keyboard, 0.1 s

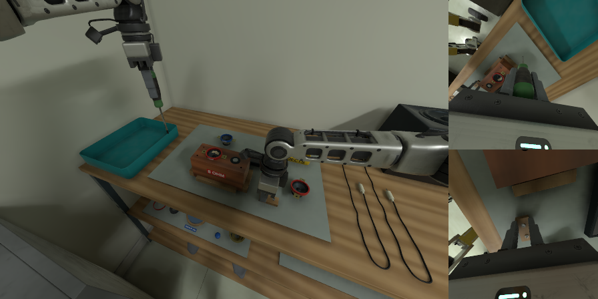R 128 421 275, 1 100 1, 36 -1 93, 22. L -205 151 444, 1 100 1, -23 -1 97, 29. Base. Head 0 40. Camera 1294, 0 64 77, 100 0 0

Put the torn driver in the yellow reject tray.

R> a1 r11 w1 L> x29
